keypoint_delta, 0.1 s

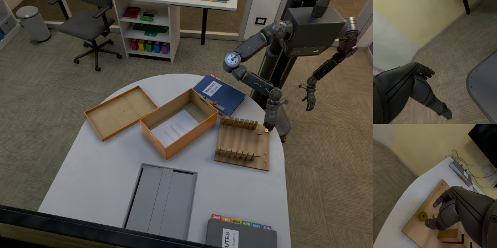R 494 1099 748, 0 100 0, -12 0 -99, 20, tips 12 17 105, 13 62 105, 6 36 63, -8 34 56, -18 33 50. L 971 1412 1174, 0 100 0, -9 0 100, 81, tips 13 10 103, 18 -89 104, 3 -90 105, -11 -90 102, -24 -88 86. Base. Camera 1914, 1 82 57, 100 -1 0

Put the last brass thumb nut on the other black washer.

R500533502500499499500499499t500500500i500500500m500500500r500500500l500500501 L500500500 B500500500
